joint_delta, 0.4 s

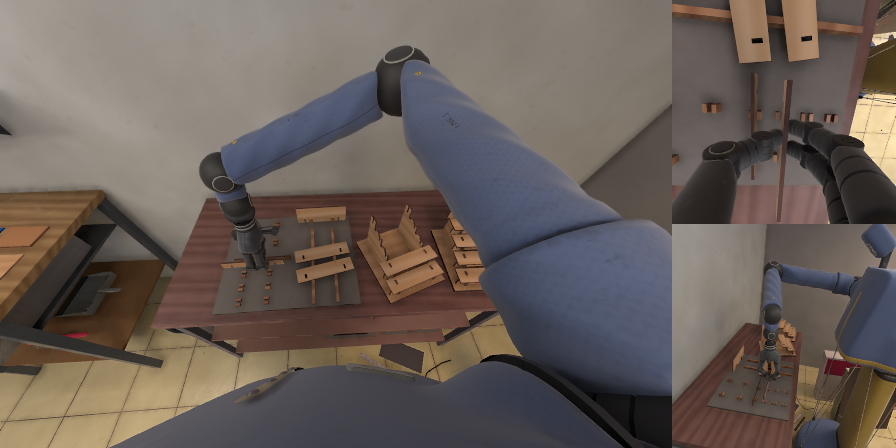R joints 94 -4 -109 105 -69 3 16, 530 231 111, -7 0 -100, -100 -3 7, 0, tips 0 -11 176, 15 12 177, -15 11 178. Torso joints 799. Camera 133 -4 788, 62 -3 -78, -5 -100 0

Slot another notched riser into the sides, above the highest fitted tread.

R576573507589509550493500t500522488i500482491m500482492
